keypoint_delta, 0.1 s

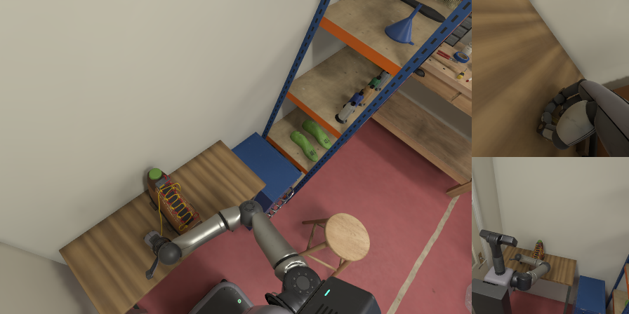R -147 1043 206, 0 100 0, -72 0 70, 0, tips 15 32 91, 16 44 92, 5 38 54, -8 36 49. Base. Camera 1043, 14 84 52, 99 -17 0

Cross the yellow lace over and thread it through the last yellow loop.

R500500500503500497497500503t500497500i500503500m500500500r500499500 B500500500
